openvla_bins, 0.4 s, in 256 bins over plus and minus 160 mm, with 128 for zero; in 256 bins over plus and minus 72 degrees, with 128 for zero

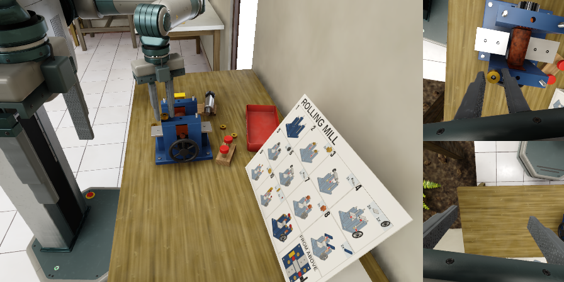R -219 29 424, 0 78 62, 2 -62 78, 128. L -138 -79 811, 0 78 62, 89 -28 35, 31. Base. Camera 1424, 0 -79 -62

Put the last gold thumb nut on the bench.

128 128 128 128 128 128 255 129 128 128 128 188 175 61 128 128 128
